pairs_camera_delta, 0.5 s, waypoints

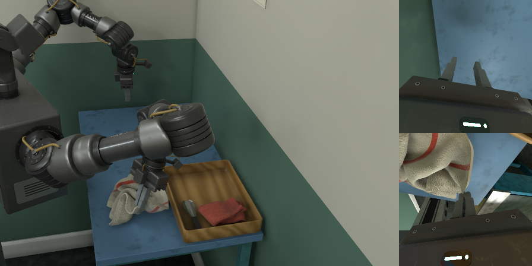R -173 204 1351, -32 89 32, 70 45 -56, 3. L -283 -153 1835, -5 71 70, 10 71 -70, 40. Base. Camera 969, 6 -86 -51

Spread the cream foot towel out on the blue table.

R: position x=+0 y=-118 z=-32 rotation rx=+0.8 ry=+0.9 rz=-1.0 grip=-3 | L: position x=+37 y=+66 z=-101 rotation rx=-5.0 ry=+6.9 rz=-1.1 | base forward=+0 left=+0 turn_left=+0.1
